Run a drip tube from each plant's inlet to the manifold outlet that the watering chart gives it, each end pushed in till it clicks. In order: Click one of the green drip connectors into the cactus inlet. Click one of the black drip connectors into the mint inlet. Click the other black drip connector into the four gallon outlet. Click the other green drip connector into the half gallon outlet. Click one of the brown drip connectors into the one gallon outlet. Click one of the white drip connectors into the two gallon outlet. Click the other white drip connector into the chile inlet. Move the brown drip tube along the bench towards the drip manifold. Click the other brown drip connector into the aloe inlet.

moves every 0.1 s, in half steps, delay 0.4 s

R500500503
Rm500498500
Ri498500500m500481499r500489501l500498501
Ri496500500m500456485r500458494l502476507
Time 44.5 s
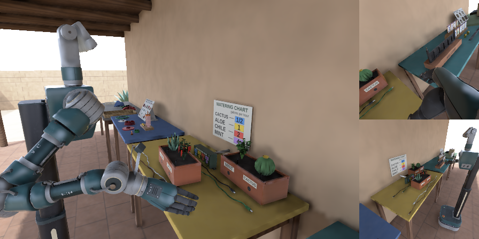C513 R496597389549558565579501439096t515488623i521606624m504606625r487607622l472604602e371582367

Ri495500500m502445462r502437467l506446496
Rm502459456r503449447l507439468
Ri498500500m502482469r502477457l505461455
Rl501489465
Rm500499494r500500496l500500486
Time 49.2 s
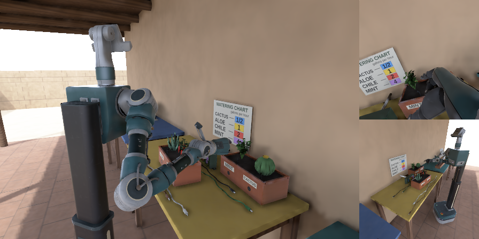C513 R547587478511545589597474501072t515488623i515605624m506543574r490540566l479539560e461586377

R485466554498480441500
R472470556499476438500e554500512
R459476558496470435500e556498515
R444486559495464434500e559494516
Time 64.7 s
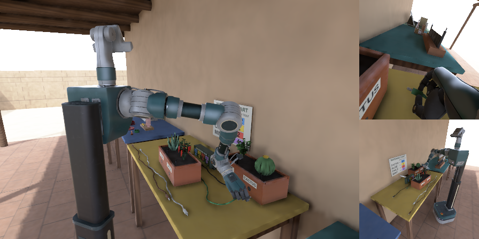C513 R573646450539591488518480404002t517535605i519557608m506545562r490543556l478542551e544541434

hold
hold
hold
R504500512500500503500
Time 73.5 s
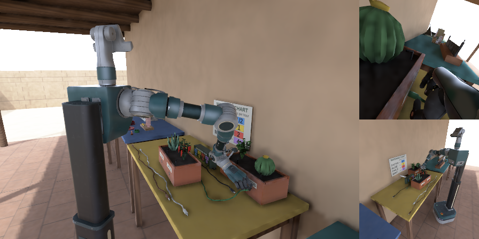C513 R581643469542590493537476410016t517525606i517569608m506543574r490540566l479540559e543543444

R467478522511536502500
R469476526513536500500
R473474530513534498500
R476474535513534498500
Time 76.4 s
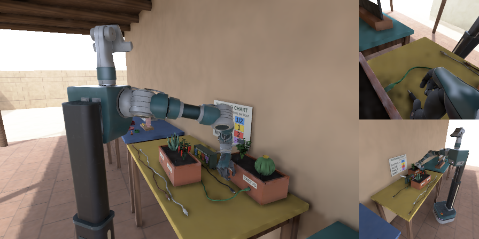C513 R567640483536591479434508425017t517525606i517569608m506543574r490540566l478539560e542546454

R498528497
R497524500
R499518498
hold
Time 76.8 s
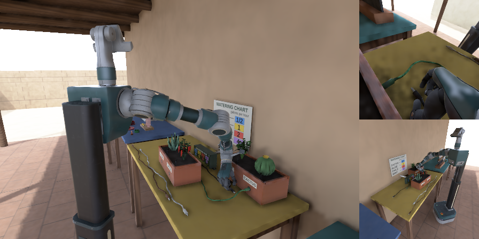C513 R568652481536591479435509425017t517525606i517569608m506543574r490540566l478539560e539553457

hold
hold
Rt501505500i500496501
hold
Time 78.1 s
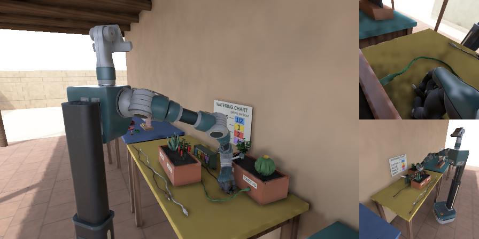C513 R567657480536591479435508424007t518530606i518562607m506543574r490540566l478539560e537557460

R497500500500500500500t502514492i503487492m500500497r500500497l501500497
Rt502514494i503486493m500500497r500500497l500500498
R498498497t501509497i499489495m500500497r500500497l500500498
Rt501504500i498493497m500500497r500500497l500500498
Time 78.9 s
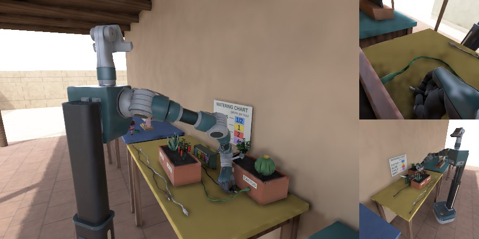C513 R568657481536591479435508424000t517536604i518558607m506543569r490540562l479540556e537557460

Rt502513494i502487492m500501498l500500498
Rt502513494i502486492r499501499l500501499
Rt502512495i500487492m500501499l500501499
R496488498t503513494i501486491m500501499r500501499
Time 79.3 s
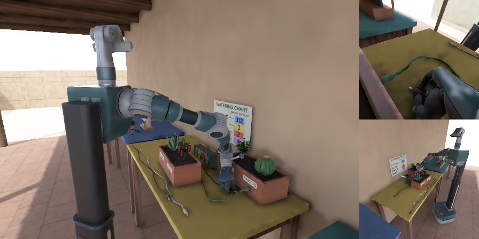C513 R567657481536591479435508424001t518535605i519558607m506543566r490540559l479541553e537557460

R494466499r500501499
R488440491498504501500t503511495i503488493
R476426478496512505500t502507498i502492496m500500499r500501499
R462426459493518508500t501505499i501494497r500501499
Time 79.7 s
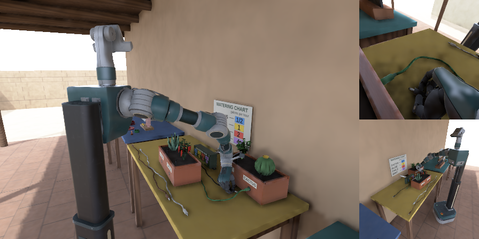C513 R568657480536591479435508425001t517535605i519558607m506544563r490541557l478541551e537557460

R452434439492518509500t501507498i501492495
R444454419493510508500t502509496i502490494
R445476406495498504500t502511495i503489493m500500501
R443490398497490502500t502513494i503488492
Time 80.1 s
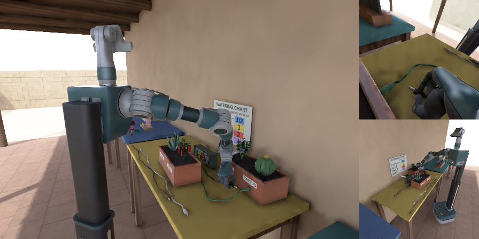C513 R565647479534591477432507427002t518535605i519558607m506545562r490542556l478542551e541550454

R445496396498488501500t502511495
R445498396500486500500t502506497i496492494m500500499
R445500401500480500500t503504498i495494495
R454502425500474503500
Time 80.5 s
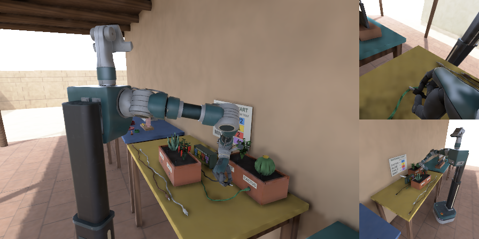C513 R555637463529591471428501431002t518535605i521558607m506545562r490543555l478542551e544542437

R468504464500468503500i500494496m500500501
R488508507501462502500m500500501
R504512542501460502500
R516514568501462502500e510520553
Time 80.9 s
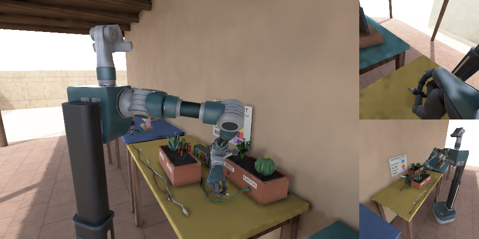C513 R545637442532591474436501423002t518535606i520558607m506545562r490543555l478542551e542536420

R521514582498462501500
R524512585500460500500
R522514583501460502500
R524514582501460502500
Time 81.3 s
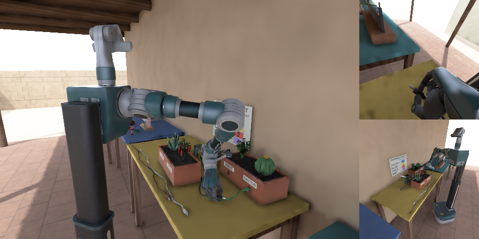C513 R542639441536592484458500409003t519534606i519558607m506545563r490543555l478542551e542537420

R525514584501460502500
R524512585501460502500
R524512585501462502500t500507498i501493496e496512555
R524512582500462500500t501508497i502491495
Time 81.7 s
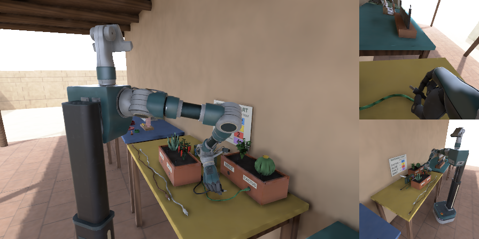C513 R547642459537593494485500401002t519534606i519558607m506545563r490543555l478542551e543542433

R524512579500462500500t500505499i501494497
R519510566500468500500t501506498i501493496
R513506548500478500500t501508497i501491495
R508504527502486499500t502511495i502490494
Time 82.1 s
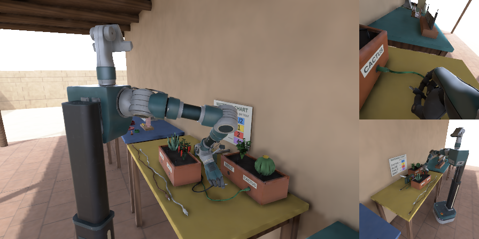C513 R552645477536593504513500401002t519534606i518558607m506545563r490543555l478542551e543545444

Rt502506497i501494496
Rt502505498i501494497
R496498498
hold
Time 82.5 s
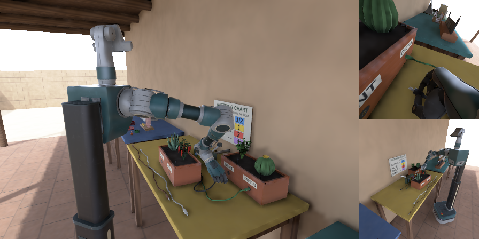C513 R557647492533594511535499406002t518534606i519558607m506545563r490543555l478542551e542547452

R498500511
R502500533t501507498i501493497
R508502557
R511504572
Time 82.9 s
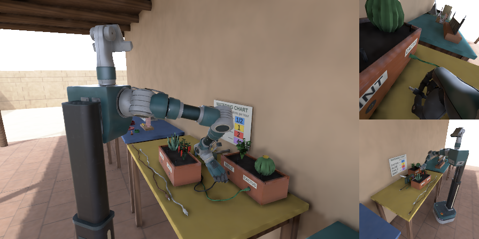C513 R557648493533593513538500407002t518534606i519558607m506545563r490543555l478542551e541548453

R513504568501498502500
R514502549
R512500529
R504500512
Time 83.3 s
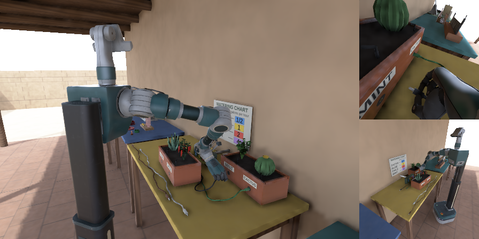C513 R558648499533593513537500407002t518534606i518558607m506545563r490543555l478542551e540549458

hold
hold
hold
R503496500499500498500
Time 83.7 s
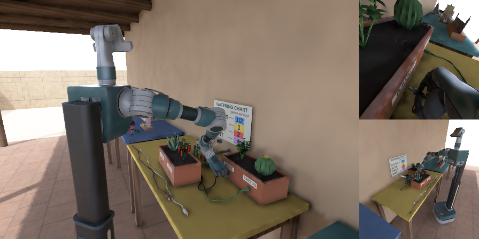C513 R561649511532594514538500408002t518534607i518558607m506545563r490543555l478542551e537552466

R508494501
R510496503
R508498501
R504502499
R500504497
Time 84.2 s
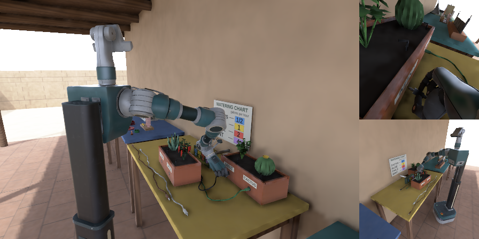C513 R562649511532594513538500408002t518534607i518558607m506545563r490543555l478542551e537552466

R498500501
R496496505
R496490505
R500488500
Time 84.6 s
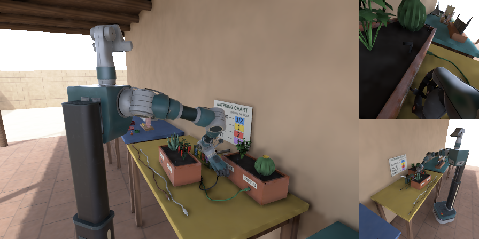C513 R564649512533594513538500408002t518534607i518558607m506545563r490543555l478542551e537552467

R502492493t502508496i502490494
R503500490t502510495i502489493
R499506496t503512494i503488492
R498508501t502510495i502490493
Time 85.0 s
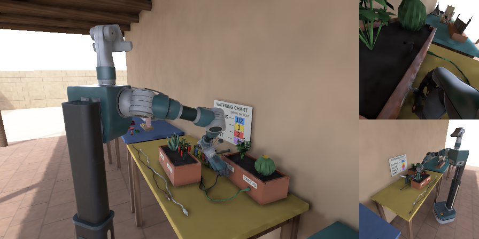C513 R564649512533594513538500408002t518534607i518558608m506545563r490543555l478542551e536552467

R498502504t503511495i503488492
R500494503t503507498i502492495
Ri502491494
Rt502509496i502489493
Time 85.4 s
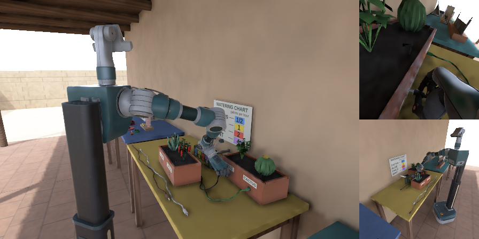C513 R565649511533594513538500408002t517535606i518557607m506545563r490543555l478542551e537552466

Rt502511495i502488492
Rt502513494i503486491
Rt503515492i503484489
Ri499483487
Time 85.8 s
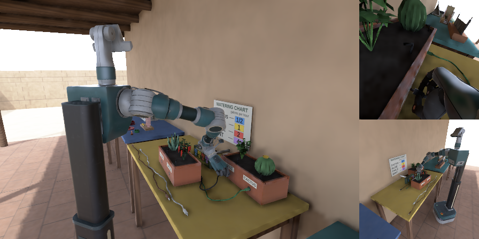C513 R564649512533594513538500408002t518535606i519558607m506545563r490543555l478542551e537552467

R501496504i502484488
Rt504514493
hold
hold
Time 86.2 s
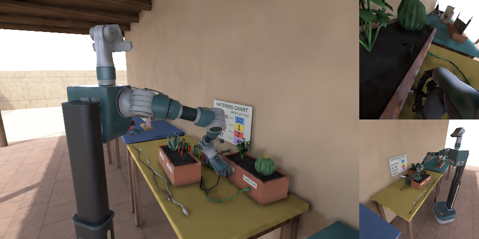C513 R565649511533594513538500407001t517535606i520558608m506545563r490543555l478542551e537552467

R497498500
R493498498
R496498498
Rt502510496i502487492
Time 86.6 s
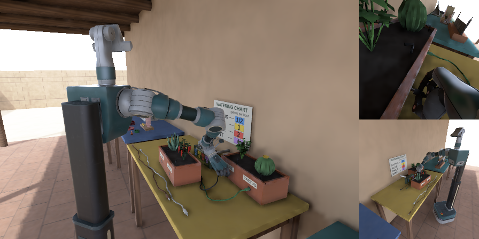C513 R565649512533594513538500408001t518535606i519558607m506545563r490543555l478542551e537552467

R500502497t502507497i502489493
R502506496t502509496i502487491
R503502498t502511495i501486490
R501494494t503514494i503486490
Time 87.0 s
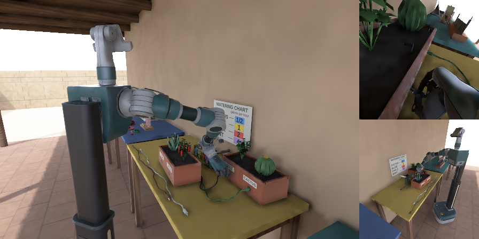C513 R564649512533594513538500408001t519535606i519558607m506545563r490543555l478542551e537552467

R500488497t503515493i503485489
R500486500
R498488507
R496490511i503484489
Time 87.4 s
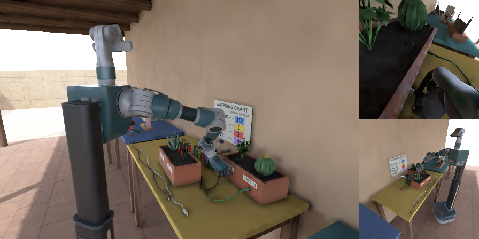C513 R565650511533594513538500408002t518535606i518557607m506545563r490543555l478542551e537552467

R495496514502500499500
R496502511e495500516
R498506507
R500508503
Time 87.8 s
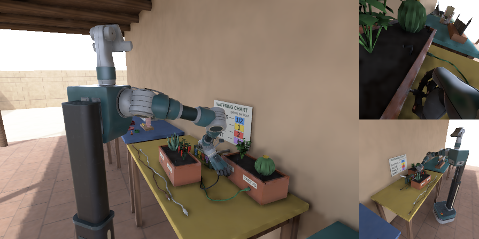C513 R565648511533594513538499408002t517535606i520558607m506545563r490543555l478542551e537551466

R502508499
R504506495
R504500492
R504494492
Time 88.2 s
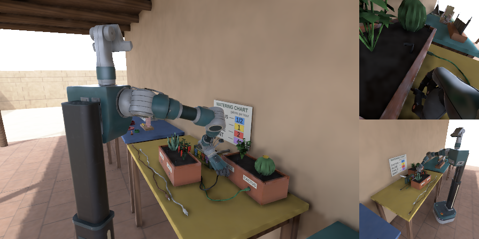C513 R564649512533593513538500407001t519535606i518558608m506545563r490543555l478542551e536551468

R503492498
R502492503
R501494504
hold
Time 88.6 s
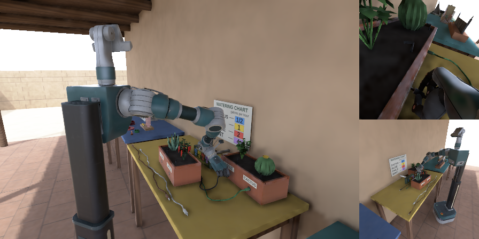C513 R565650512533593514538500408001t518535606i518557607m506545563r490543555l478542551e536552468

hold
R490496497
R482496493
R480500490t503512495i504485489
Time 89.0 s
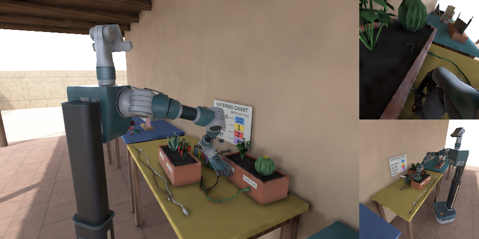C513 R565649512533593514538500408001t518535606i518558607m506545563r490543555l478542551e537551467

R483502490t502507498i503489492m500500499
R490504493t501505499i502492495
hold
Ri497492494
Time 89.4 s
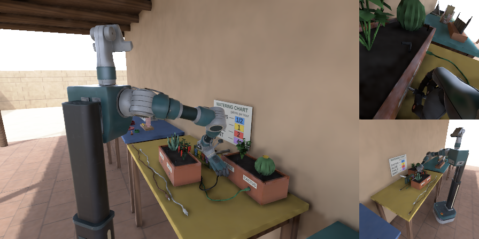C513 R563649511533593514538500408001t519535606i518557607m506545563r490543555l478542551e537551467

Rt502507497i499492495m500500501
hold
hold
hold
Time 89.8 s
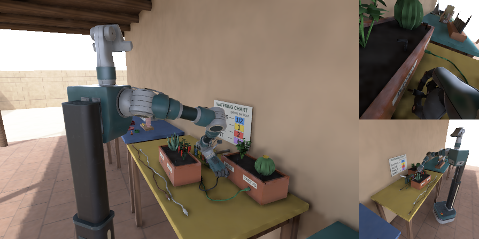C513 R562650510533593514538500408002t518534607i520557607m506545562r490543555l478542551e537551466

R506496501
R511494502
R512494503
R510498503
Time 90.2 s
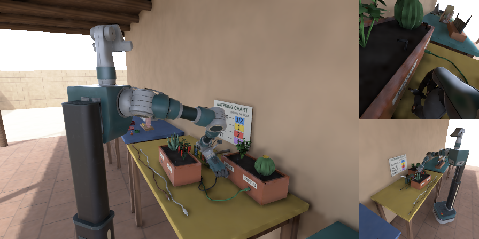C513 R562650510533593514538500408003t519534607i518557607m506545563r490543555l478542551e537551466

R506502501
R506506498t502509496i502491494
R504504502t502511495i502490493
R502500506t503512494i503488492
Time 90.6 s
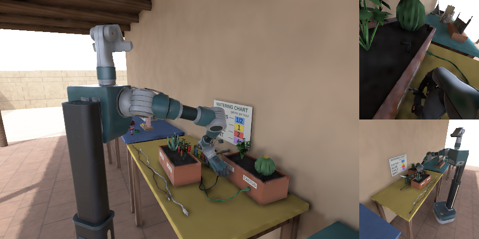C513 R564649511533594514538500408003t518534607i518557607m506545563r490543555l478542551e537551466

R500492507t503514494i503487491
R502488506t503515493i503485490
R504486502
R502490496t502513494
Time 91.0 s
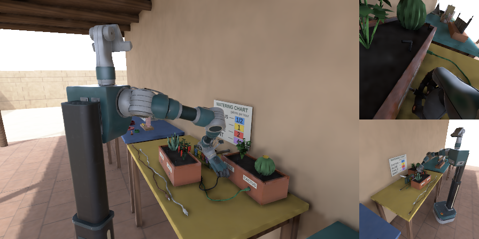C513 R564650511533594514538500408002t518534606i518558607m506545563r490543555l478542551e536552467

R502492493t502514493i503484488
R501498492
R502504493
R501510494
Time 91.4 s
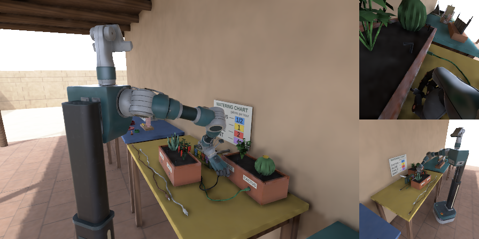C513 R565649511533594513538500408001t518535606i519558608m506545563r490543555l478542551e537551467

R499508498
R498504501
R498498501
R500494500
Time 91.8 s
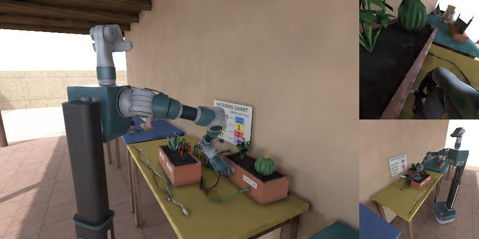C513 R565649511533593514539500408001t517535606i518558607m506545563r490543555l478542551e537551466

hold
hold
hold
R503496500
